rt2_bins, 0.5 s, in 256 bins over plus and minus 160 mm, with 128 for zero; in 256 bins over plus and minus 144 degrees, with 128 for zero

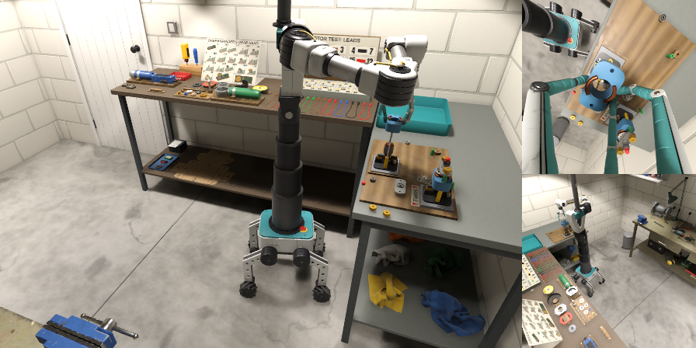R 446 -129 1067, 0 0 -100, 96 -27 0, 43, tips 0 -49 199, 9 15 196, -9 15 196. Base. Camera 22 -1445 1658, -9 83 -54, 100 9 -2

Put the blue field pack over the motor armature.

0 128 128 103 128 128 128 214 128 128 128 128 128 128 128 128 128 128 128 128
